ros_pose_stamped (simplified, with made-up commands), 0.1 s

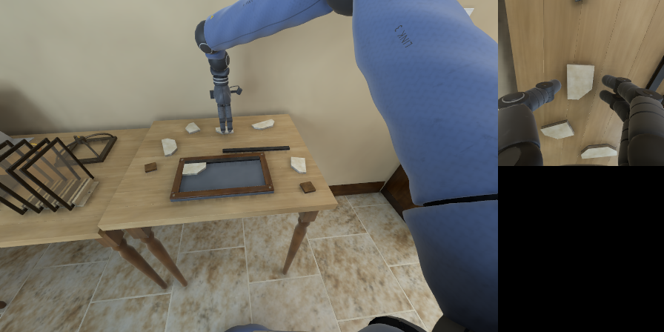R 914 15 44, 0 0 -100, -99 -10 0, 71, tips 0 -48 176, 15 46 178, -15 46 178. Base. Head -6 43. Camera 140 -12 485, 73 -8 -68, -11 -99 0
pose: {position: {x: 0.9139, y: 0.0152, z: 0.0444}, orientation: {x: 0.743, y: -0.670, z: -0.003, w: 0.000}}
gripper: {position: 0.0715}
thumb: {thumb_x: 0.0000, thumb_y: -0.0476, thumb_z: 0.1763}
index: {index_x: 0.0152, index_y: 0.0463, index_z: 0.1779}
middle: {middle_x: -0.0152, middle_y: 0.0464, middle_z: 0.1778}
base: {forward: 0.0000, left: 0.0000, turn_left: 0.000}
head: {pan: -0.111, tilt: 0.744}

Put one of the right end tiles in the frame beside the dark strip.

pose: {position: {x: 0.9143, y: 0.0145, z: 0.0322}, orientation: {x: 0.746, y: -0.666, z: -0.003, w: 0.000}}
gripper: {position: 0.0624}
thumb: {thumb_x: 0.0000, thumb_y: -0.0426, thumb_z: 0.1693}
index: {index_x: 0.0152, index_y: 0.0413, index_z: 0.1709}
middle: {middle_x: -0.0152, middle_y: 0.0414, middle_z: 0.1708}
